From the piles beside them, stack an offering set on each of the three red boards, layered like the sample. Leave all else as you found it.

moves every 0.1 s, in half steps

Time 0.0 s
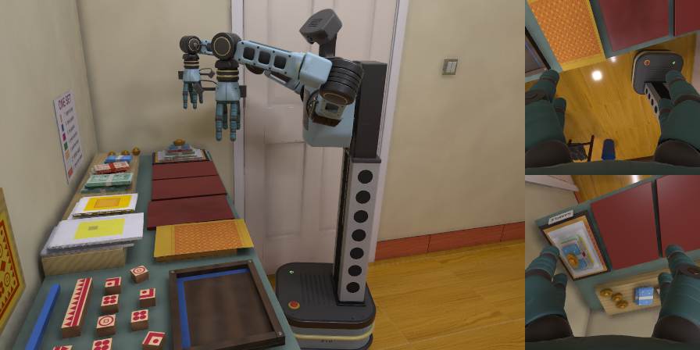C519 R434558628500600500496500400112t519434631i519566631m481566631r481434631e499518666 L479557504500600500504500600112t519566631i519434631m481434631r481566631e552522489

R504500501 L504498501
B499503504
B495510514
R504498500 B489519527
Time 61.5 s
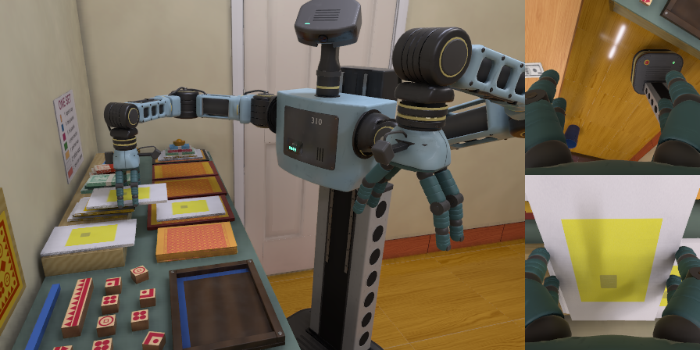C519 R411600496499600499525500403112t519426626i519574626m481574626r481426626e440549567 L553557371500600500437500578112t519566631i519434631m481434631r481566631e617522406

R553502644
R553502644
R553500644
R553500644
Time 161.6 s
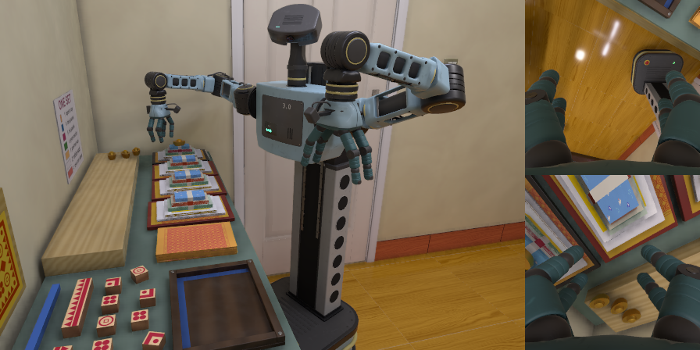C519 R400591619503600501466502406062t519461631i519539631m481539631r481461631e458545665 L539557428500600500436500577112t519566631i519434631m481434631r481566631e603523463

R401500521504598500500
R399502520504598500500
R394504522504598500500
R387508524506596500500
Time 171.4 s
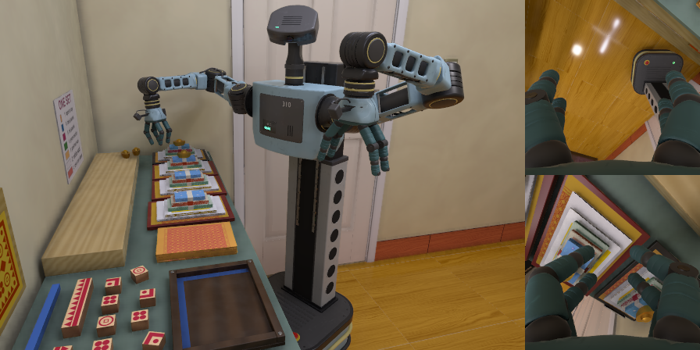C519 R399595619512599495421513560037t519473631i519527631m481527631r481473631e452540670 L550557439500600500429500571112t519566631i519434631m481434631r481566631e610523480

R400502518498394495500
R400502518498394495500
R398502518499396493500
R393506520499396493500
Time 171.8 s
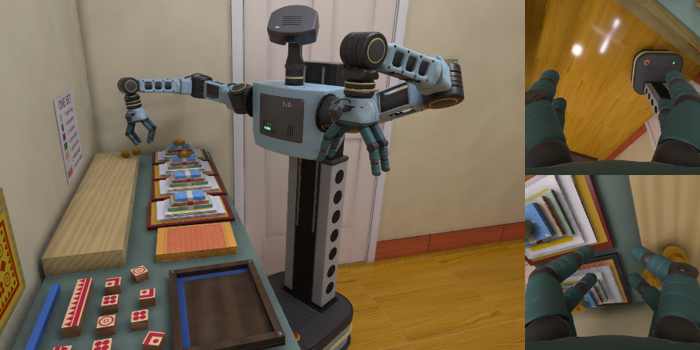C519 R380595622518598503402518497037t519473631i519527631m481527631r481473631e438546661 L550557439500600500429500571112t519566631i519434631m481434631r481566631e610523480

R389512520499398493500
R387522519498408495500
R394530518499422497500
R426526513501448498500
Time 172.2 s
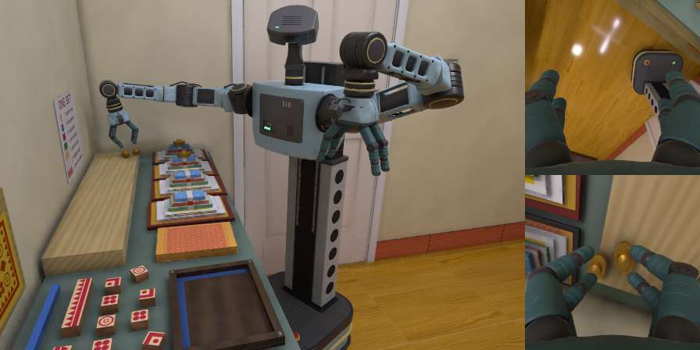C519 R361599626518598509416521450037t519473631i519527631m481527631r481473631e425553645 L550557439500600500429500571112t519566631i519434631m481434631r481566631e610523480

hold
hold
hold
hold
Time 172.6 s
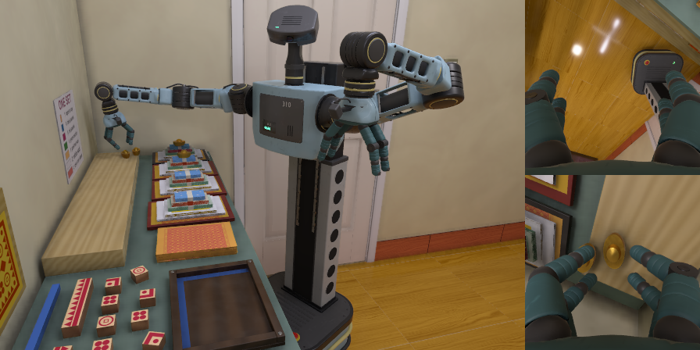C519 R359600626518598512420521444037t519473631i519527631m481527631r481473631e422555639 L550557439500600500429500571112t519566631i519434631m481434631r481566631e611523480

hold
R503526499t500502500i500497500m500497500r500503500
R504552500500502500500t500504500i500494499m500493499r500507499
R506564500t500501500i500498500m500497500r500503500
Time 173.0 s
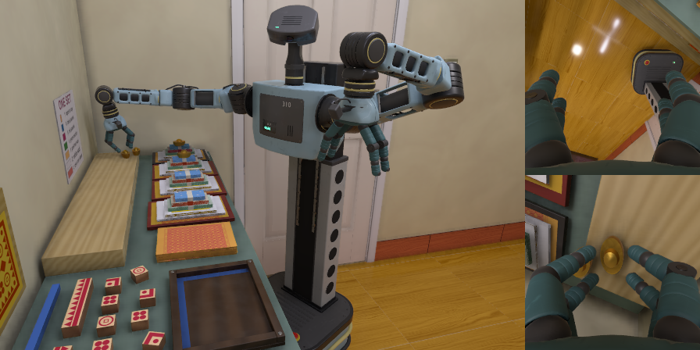C519 R359605626518598512420521444031t519476631i519523630m481523631r481476631e423556640 L550557439500600500429500571112t519566631i519434631m481434631r481566631e610523480

R504556501i500501500m500501500r500499500
R502536501
R502518501499500502500i500502501
hold
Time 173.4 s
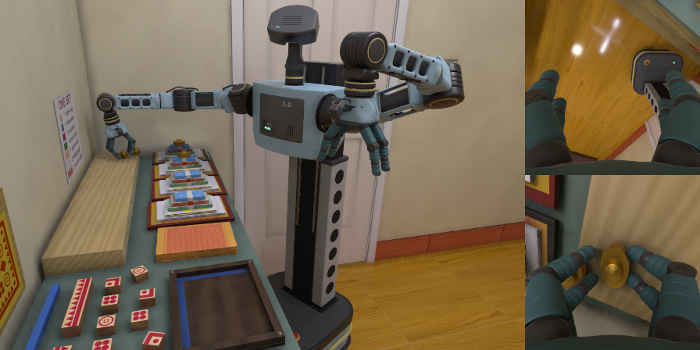C519 R359611626517598512420521445034t519474631i519524630m481524630r481474631e423557640 L550557439500600500429500571112t519566631i519434631m481434631r481566631e610523480

hold
Rm500502501
Ri500502501
Rt500511501i500491501m500491501r500511501
R501502503t500502500i500497500m500497500r500504500
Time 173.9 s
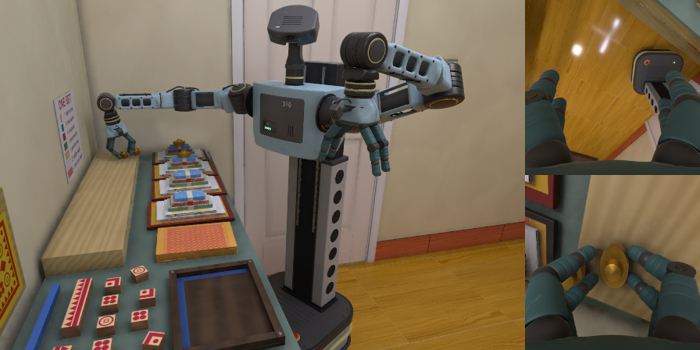C519 R359611626517598511419520444030t519477631i519523631m481523631r481476631e423557641 L550557439500600500429500571112t519566631i519434631m481434631r481566631e610523480

Rt500504499i500493499m500493499r500507499
Rt500505498i500492498m500492498r500508498
hold
hold
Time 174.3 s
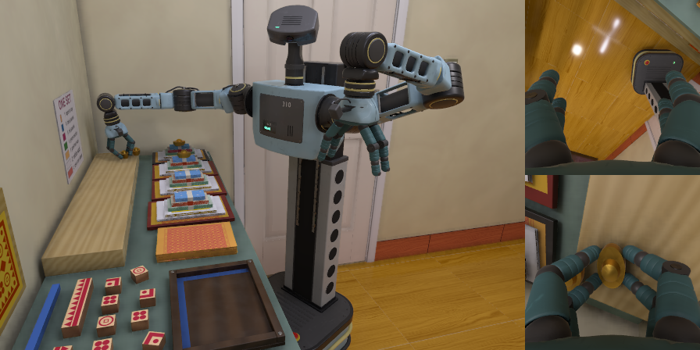C519 R359611626517598512419520444022t519481630i519519630m481518630r481481631e423557640 L550557439500600500429500571112t519566631i519434631m481434631r481566631e610523480

R501484503
R501454503
R515432489500496500500i500493498m500493498
R545428468500488500500
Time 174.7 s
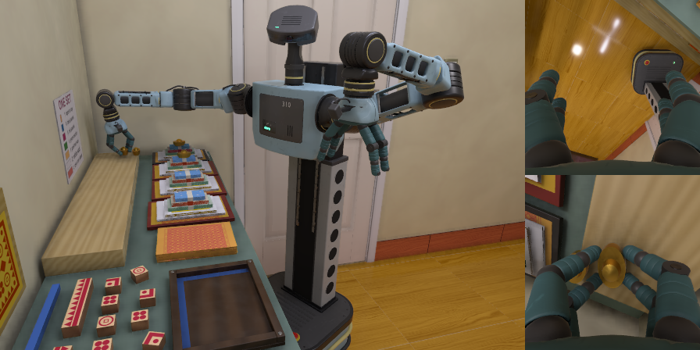C519 R359607626517598512420521444022t519481630i519519631m481519631r481481631e423556641 L550557439500600500429500571112t519566631i519434631m481434631r481566631e610523480

R573442445499478502500
R596466431497468501500
R608486423496460499500
R615496417496452499500
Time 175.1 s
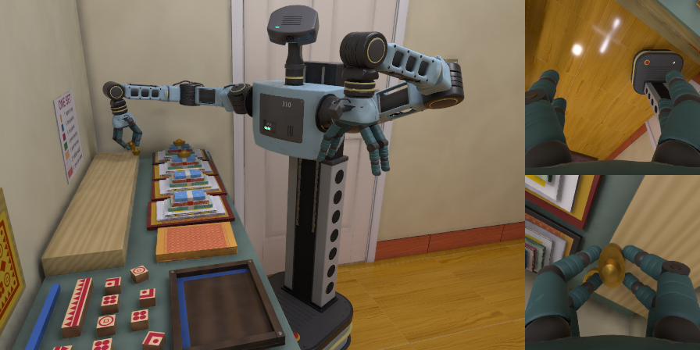C519 R372599616513598514429519432021t519481630i519519631m481519631r481481631e429552650 L550557439500600500429500571112t519566631i519434631m481434631r481566631e610523480

R618500416496448499500
R618502416494442498500
R617500417494440498500
R615500417494438498500
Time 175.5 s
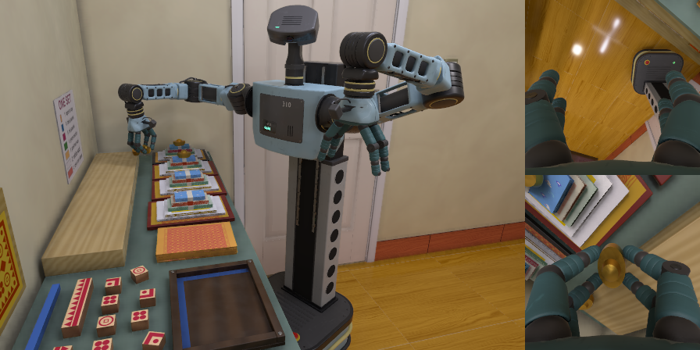C519 R388599604509598516450518415021t519481630i519519631m481519631r481481631e432549654 L550557439500600500429500571112t519566631i519434631m481434631r481566631e610523480

R615500417494438498500
R616502415494438500500
R616502415494440500500
R616502415494442500500e470520462
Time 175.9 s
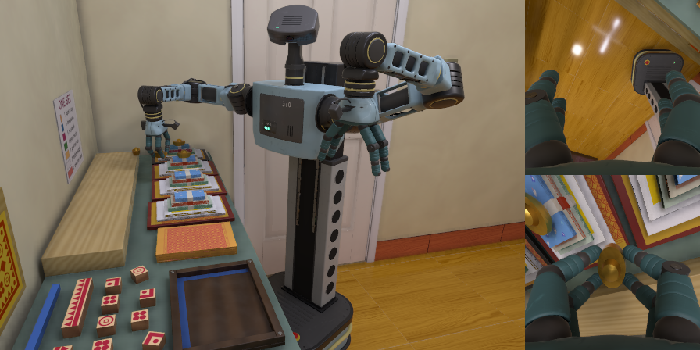C519 R409599588502599515487515402021t519481630i519519631m481519631r481481631e430551653 L550557439500600500429500571112t519566631i519434631m481434631r481566631e610523480

R615502417494446498500e461522446
R612506418496450499500
R606512422496458499500
R597518429496466499500
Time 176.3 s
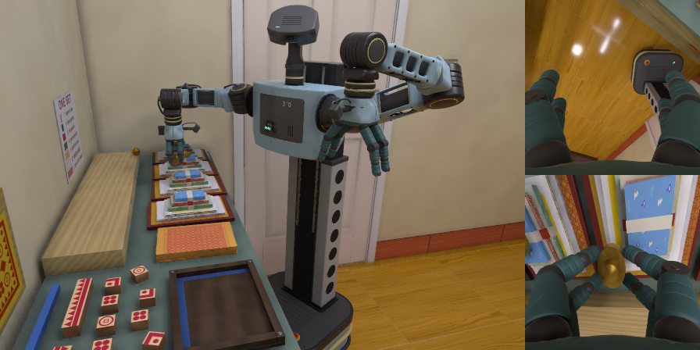C519 R427600574498599513515513402021t519481630i519519631m481519631r481481631e424555643 L550557439500600500429500571112t519566631i519434631m481434631r481566631e610523480

R575518448496476499500
R546512471
R520504488
hold
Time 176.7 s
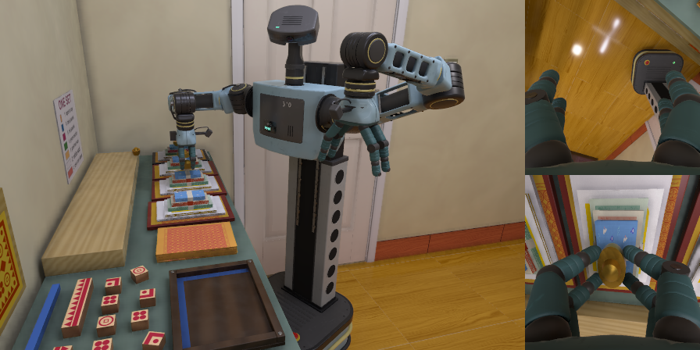C519 R436602567497599512525512404021t519481630i519519631m481519631r481481631e421559635 L550557438500600500429500571112t519566631i519434631m481434631r481566631e610523480

R502500501
hold
R502502501
R502512501
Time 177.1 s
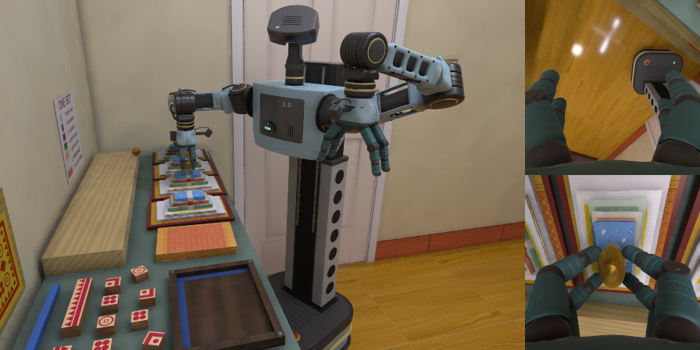C519 R437602567497599512526512404021t519481630i519519631m481519631r481481631e421559634 L550557438500600500429500571112t519566631i519434631m481434631r481566631e610523480

R501524503
R501526503
R499522502
hold
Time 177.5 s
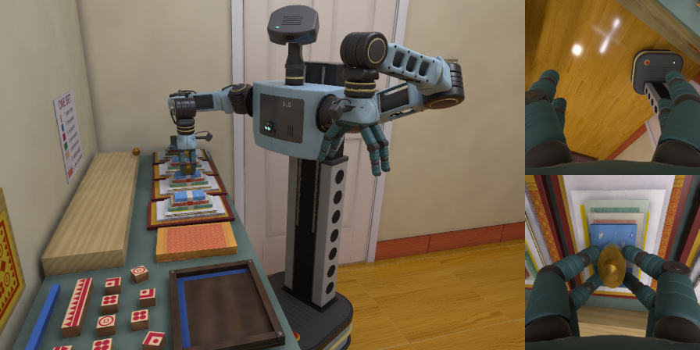C519 R437606567497599512526512404021t519481630i519519631m481518631r481481631e421560635 L550557439500600500429500571112t519566631i519434631m481434631r481566631e610523480

hold
hold
R501502503t500502500i500494499m500494499r500504499
R501504503t500501500i500498500m500498500r500501500
Rt500499500i500501500m500501500r500499500
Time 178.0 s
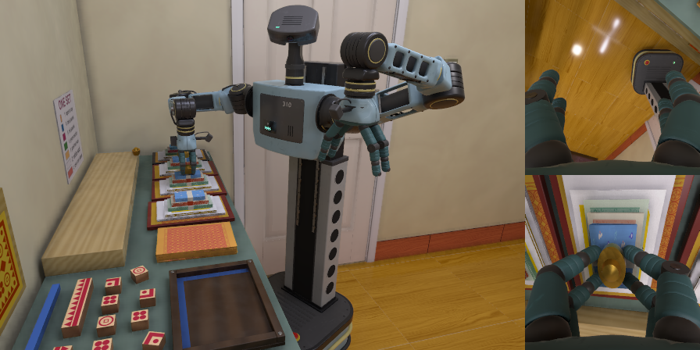C519 R437607567497599512526512404022t519481631i519519631m481519631r481481631e421560635 L550557438500600500429500571112t519566631i519434631m481434631r481566631e610523480

R501496503t500497500i500503500m500503500r500497500
R501466503t500495500i500505500m500505500r500495500
R495434507500502500500t500493500i500508500m500508500r500492500
R472428532499512502500t500495500i500506500m500506500r500494500
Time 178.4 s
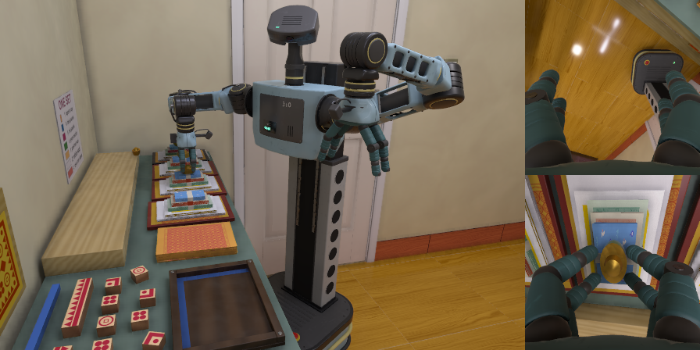C519 R436602567497599511525512404032t519476631i519524631m481524631r481476631e421559635 L550557438500600500429500571112t519566631i519434631m481434631r481566631e610523480

R443444561499526502500i500503500
R421470585497542501500
R410486597497552501500
R406496600497560503500
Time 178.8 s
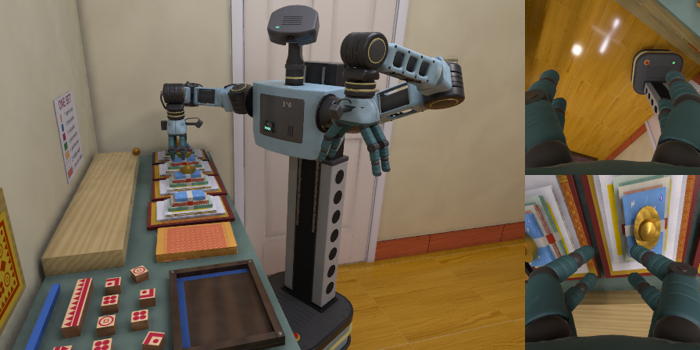C519 R426595578499599511506511401038t519473631i519527631m481527631r481473631e427552648 L550557439500600500429500571112t519566631i519434631m481434631r481566631e610523480

R404498600496566505500
R406500600496572505500
R406500600496576505500
R405500602496578505500e548480541
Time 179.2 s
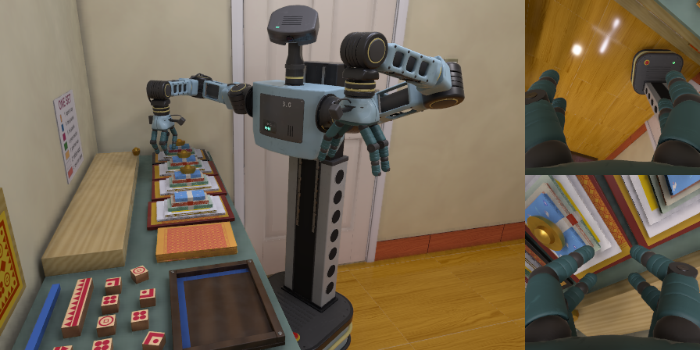C519 R412595592501600508473508404038t519473631i519527631m481527631r481473631e438545661 L550557439500600500429500571112t519566631i519434631m481434631r481566631e610523480

R405500602496580505500
R406500600496580505500
R406500600496578505500
R406500600496574505500
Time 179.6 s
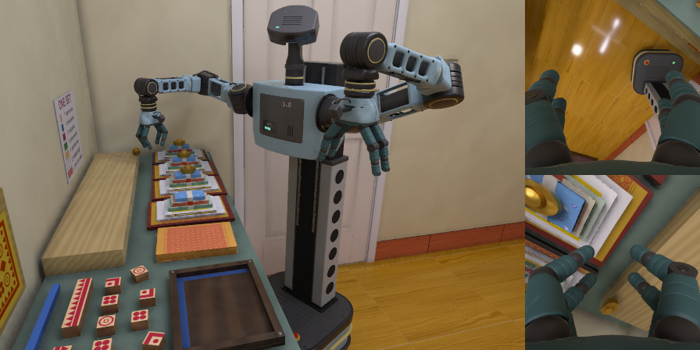C519 R394595611502600504429505430038t519473631i519527631m481527631r481473631e444543665 L550557439500600500429500571112t519566631i519434631m481434631r481566631e610523480

R406502600496572505500
R407506599496566505500
R408512597498560506500
R412522590498550506500
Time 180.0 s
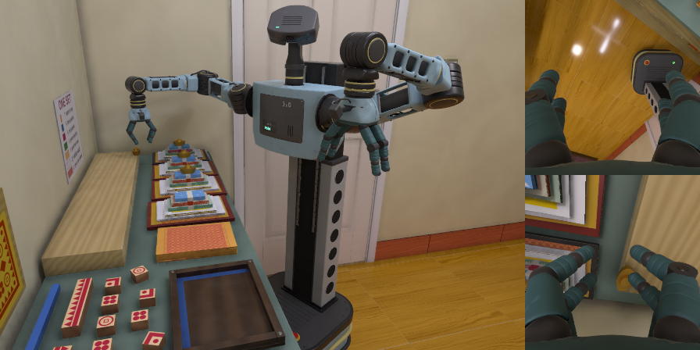C519 R378596627502600501408502462038t519473631i519527631m481527631r481473631e444543665 L550557439500600500429500571112t519566631i519434631m481434631r481566631e610523480

R422530581499540504500
R448524555501526503500
R473514530
hold
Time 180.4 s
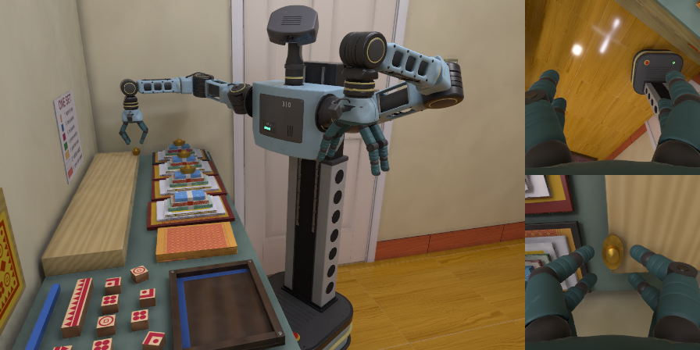C519 R368600638501600500402501479038t519473631i519527631m481527631r481473631e440545662 L550557439500600500429500571112t519566631i519434631m481434631r481566631e610523480

hold
R503500499
hold
hold
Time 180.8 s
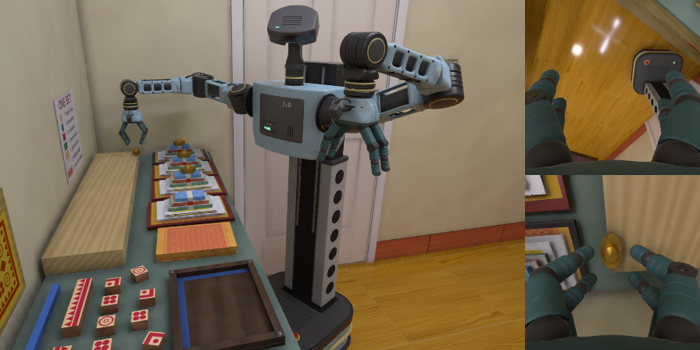C519 R367600638500600500402500480038t519473631i519527631m481527631r481473631e440545662 L550557439500600500429500571112t519566631i519434631m481434631r481566631e610523480

hold
R503498499
hold
hold
R503500499
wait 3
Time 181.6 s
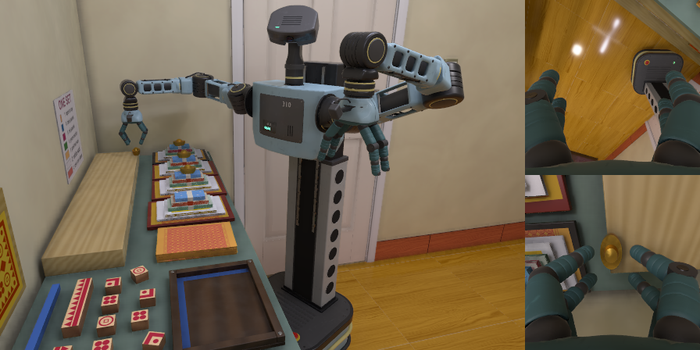C519 R367600638500600501402500480038t519473631i519527631m481527631r481473631e440545662 L550557439500600500429500571112t519566631i519434631m481434631r481566631e610523480

R503526499
R503550499
R503562499
R503556499
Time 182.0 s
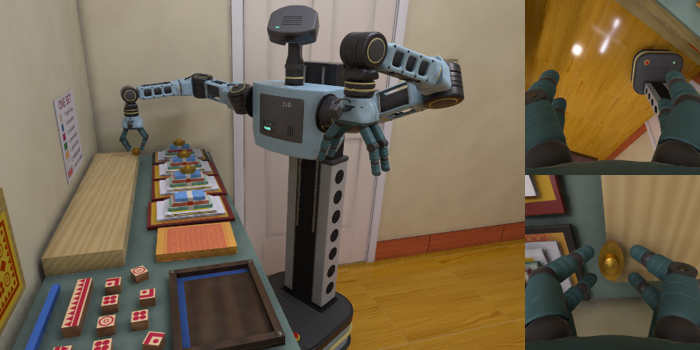C519 R367608637500600501402501480038t519473631i519527631m481527631r481473631e439545662 L550557439500600500429500571112t519566631i519434631m481434631r481566631e610523480

R502536501
hold
hold
hold
hold
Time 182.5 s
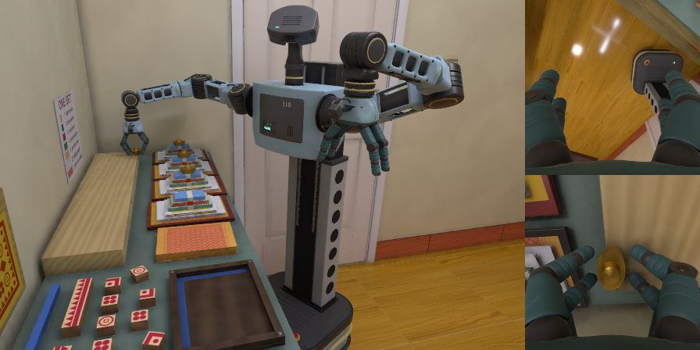C519 R368611637500600501402500480038t519473631i519527631m481527631r481473631e439546661 L550557439500600500429500571112t519566631i519434631m481434631r481566631e610523480

Rt500511500i500488500m500488500r500512500
R501498503
Rt500503500i500498499m500497499r500503499
Rt500503499i500494498m500493498r500506498
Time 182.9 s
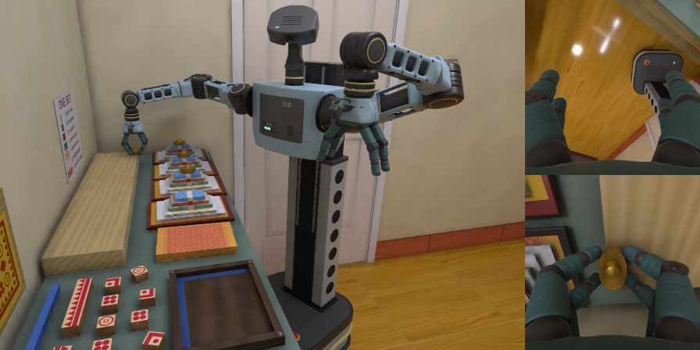C519 R367611638500600501402500480022t519481631i519519632m481520632r481480632e439546661 L550557439500600500429500571112t519566631i519434631m481434631r481566631e610523480

Ri500494498r500507498
R502494501t500504499i500493498r500507498
R503468499499498502500m500494498
R507436492
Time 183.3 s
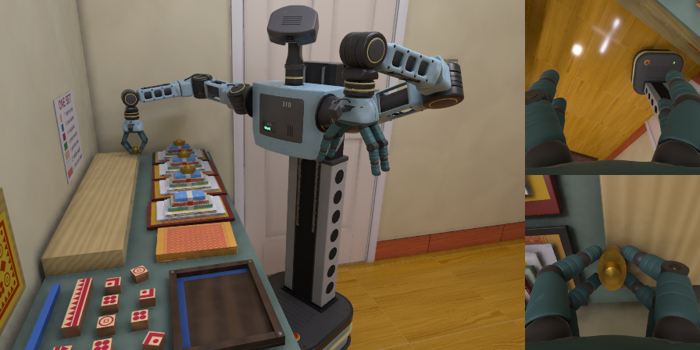C519 R367609638500600500402500479020t519481631i519518630m481519631r481481631e439545662 L550557439500600500429500571112t519566631i519434631m481434631r481566631e610523480

R521410474500494500500
R536404452500488500500
R554428425500480500500i500495499
R567458402500472500500e505500504
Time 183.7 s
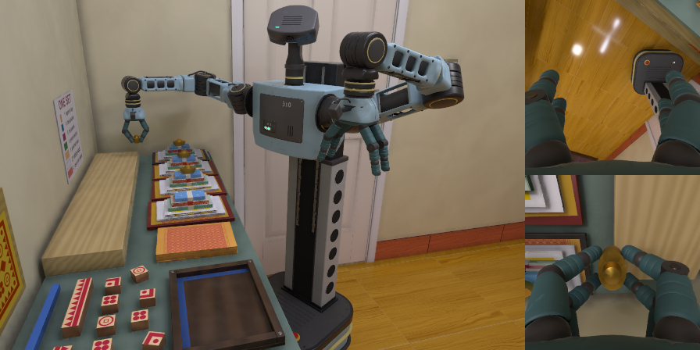C519 R373595629499600500404499472020t519481631i519518631m481519631r481481631e442543663 L550557439500600500429500571112t519566631i519434631m481434631r481566631e610523480

R576482390499466497500e503506503
R579494383499460497500
R582500382499456497500
R582502382498452499500
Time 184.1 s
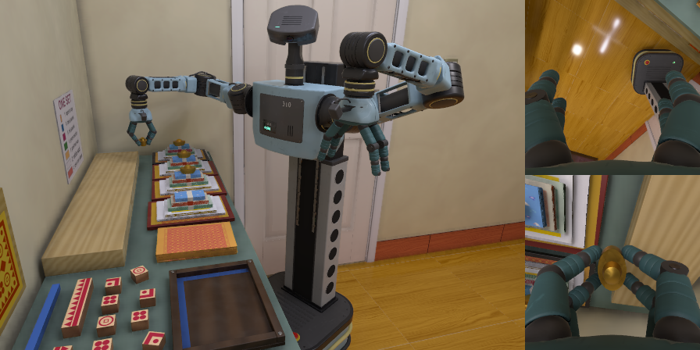C519 R386594610499600501413500451020t519481631i519518631m481519631r481481631e441544663 L550557439500600500429500571112t519566631i519434631m481434631r481566631e610523480

R582502382498448499500
R582500382499446497500
R582500380499444497500
R582500380499444497500
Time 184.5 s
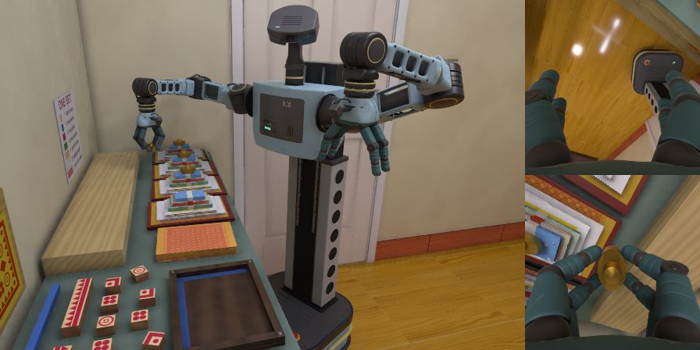C519 R397594593499600501428500430020t519481631i519518631m481519631r481481631e436547658 L550557439500600500429500571112t519566631i519434631m481434631r481566631e610523480

R582502382498442499500
R582502382498442499500
R582502382498442499500
R580500381498444499500e443536400
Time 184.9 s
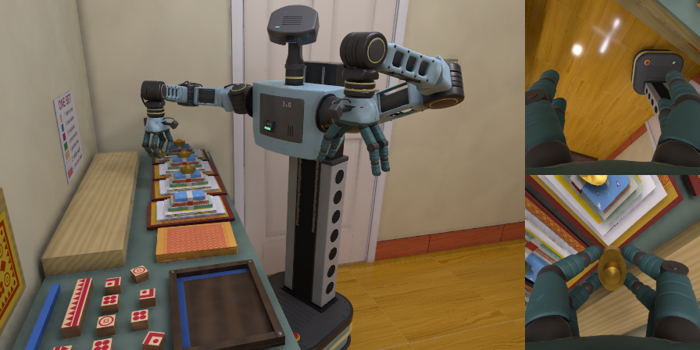C519 R412594571499600500459500409020t519481631i519518631m481519631r481481631e426553647 L550557439500600500429500571112t519566631i519434631m481434631r481566631e610523480

R579500383498444499500
R579500383500446500500
R581500384500448500500
R581500384498450499500
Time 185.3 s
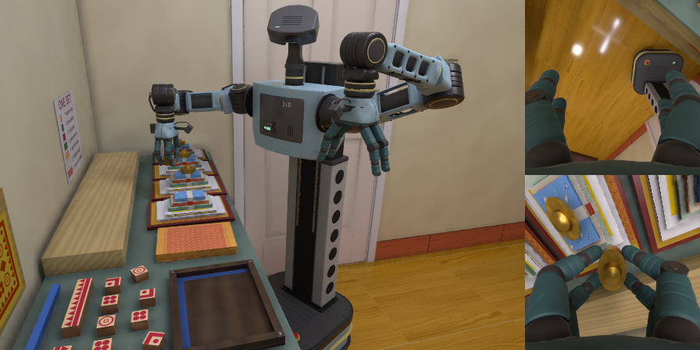C519 R423595553499600501485501401020t519481631i519518631m481519631r481481631e418559627 L550557439500600500429500571112t519566631i519434631m481434631r481566631e610523480

R581498384498452499500e482502372
R580502385498454499500e491480372
R577510387498460499500e501472373
R573524391498464499500e511488382
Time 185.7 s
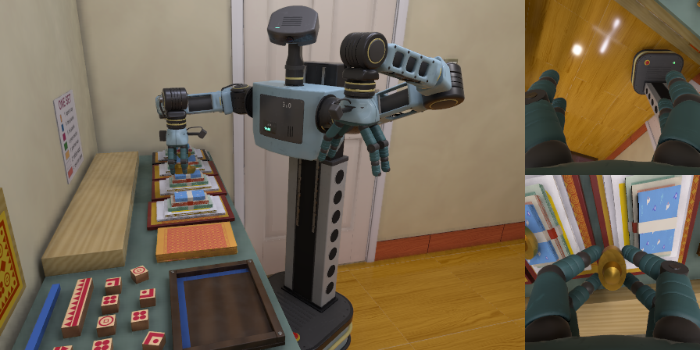C519 R438596531500600501514501401020t519481631i519518631m481519631r481481631e416558605 L550557438500600500429500571112t519566631i519434631m481434631r481566631e610523480

R566538404498472499500e519502393
R555546421498478499500
R535534449
R518520477
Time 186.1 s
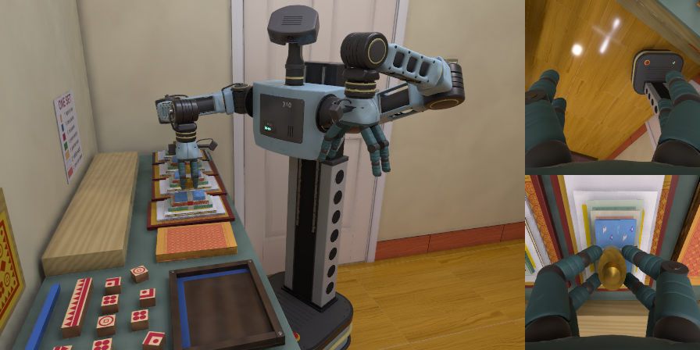C519 R447602519500600501526501403020t519481631i519518631m481519631r481481631e419558589 L550557438500600500429500571112t519566631i519434631m481434631r481566631e611523480

hold
hold
hold
hold
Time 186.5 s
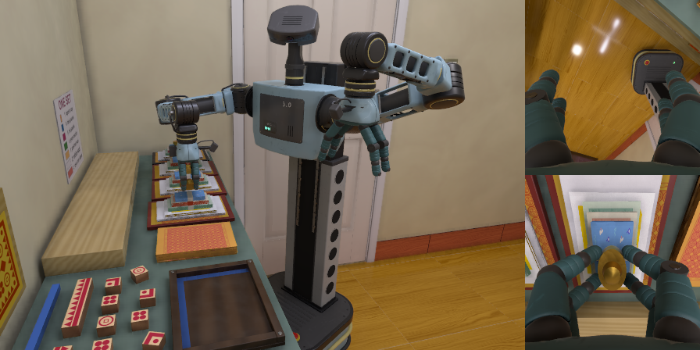C519 R447602518500600500526500403020t519481631i519518631m481519631r481481631e420559589 L550557438500600500429500571112t519566631i519434631m481434631r481566631e611523480

hold
hold
R499498504
R498498506
hold
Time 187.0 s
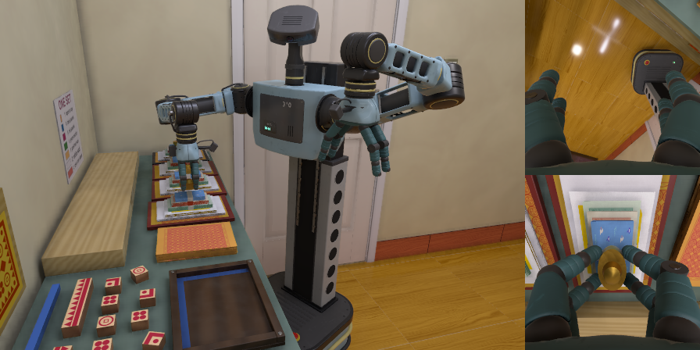C519 R447602518500600500526500403020t519481631i519518631m481519631r481481631e419559589 L550557438500600500429500571112t519566631i519434631m481434631r481566631e611523480

hold
hold
R504512501500494500500
R506524502500490500500
R506528502500490500500
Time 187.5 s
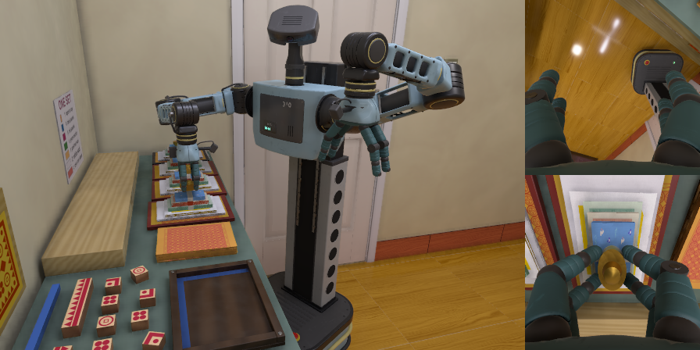C519 R447603519500600500527500404020t519481631i519518631m481519631r481481631e420560589 L550557438500600500429500571112t519566631i519434631m481434631r481566631e611523480

R504520501
R503512503
hold
hold
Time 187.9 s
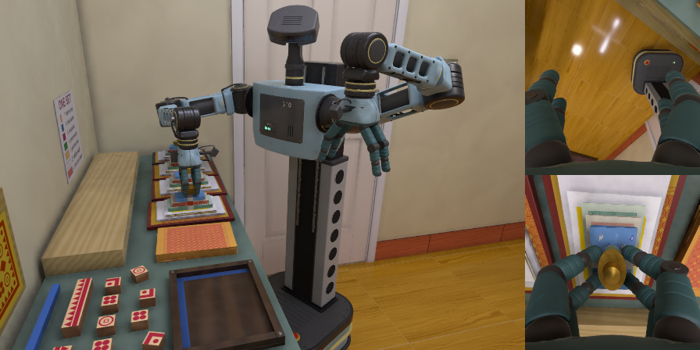C519 R448607519500600500530500405020t519481631i519518631m481519631r481481631e420561589 L550557438500600500429500571112t519566631i519434631m481434631r481566631e611523480

hold
R499500502t500502500i500496499m500496499r500505499
Rt500501500i500499500m500499500r500502500
Rt500499500i500501500m500501500r500499500
R501496503t500497500i500503500m500503500r500497500
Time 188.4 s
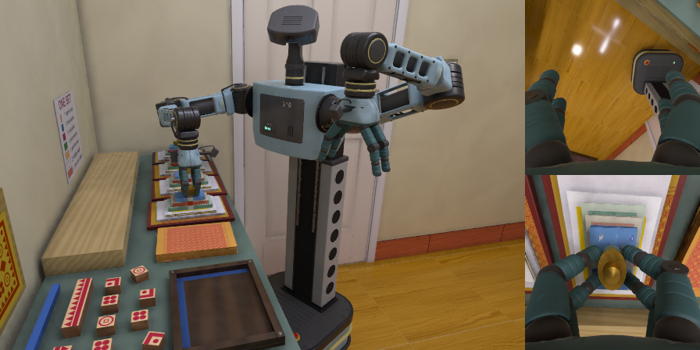C519 R448607519500600500530500405021t519481631i519518631m481520631r481480631e420561589 L550557438500600500429500571112t519566631i519434631m481434631r481566631e611523480

R501470503t500495500i500505500m500505500r500495500
R501440503t500489500i500513500m500511500r500488500
R507408505i500511500r500491500
R514390508e498430488
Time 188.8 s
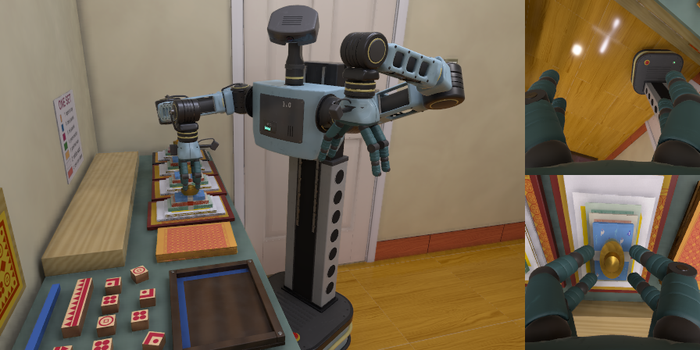C519 R448599519500600500530500405041t519471631i519528631m481528631r481471631e420558588 L550557438500600500429500571112t519566631i519434631m481434631r481566631e611523480

R530384512i500503500m500503500e503404488
R543384515e505394493
R557388518e513400490
R565392520e520406488
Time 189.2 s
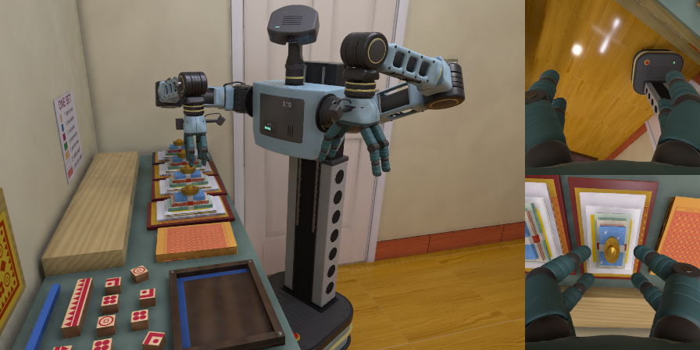C519 R454580520499600500530500405046t519469631i519531631m481531631r481469631e420542587 L550557438500600500429500571112t519566631i519434631m481434631r481566631e611523480

R565402520e524414488
R560414517e525430486
R540442514
R520470508
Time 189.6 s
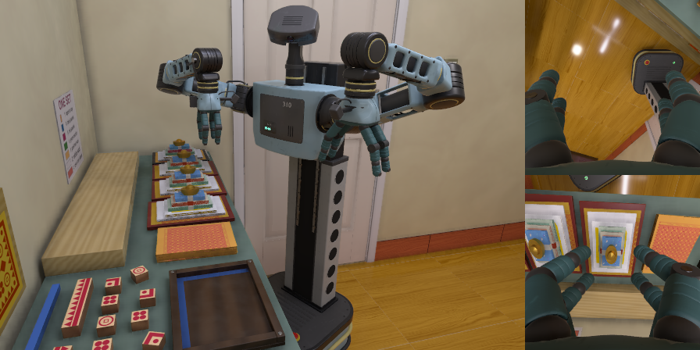C519 R464566523499600500530500405046t519469631i519531631m481531631r481469631e424530585 L550557438500600500429500571112t519566631i519434631m481434631r481566631e610523480

hold
hold
hold
hold
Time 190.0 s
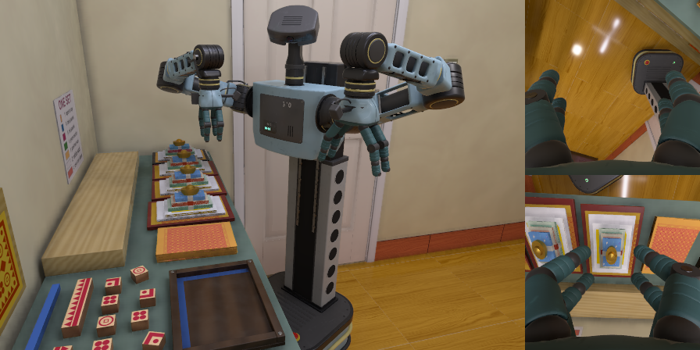C519 R464564523500600500530500405046t519469631i519531631m481531631r481469631e424529585 L550557438500600500429500571112t519566631i519434631m481434631r481566631e610523480

hold
hold
hold
hold
